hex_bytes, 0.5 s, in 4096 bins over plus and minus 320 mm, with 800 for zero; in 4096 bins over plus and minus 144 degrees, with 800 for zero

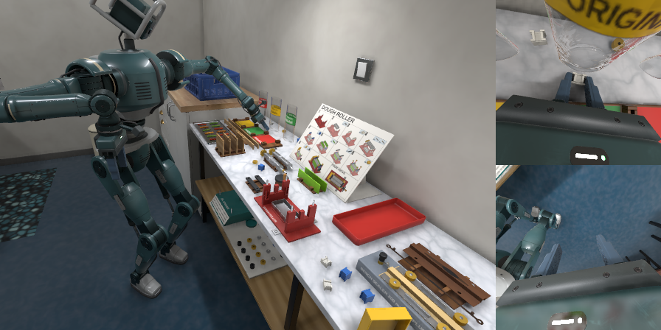R -378 418 713, 1 100 1, 12 1 -99, 66. L 141 581 1579, 59 78 18, 30 0 -96, 25. Base. Camera 597, 2 48 88, 100 -4 0

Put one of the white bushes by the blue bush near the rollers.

80080080080080080065F8187FF7C8800800800FFB800800800
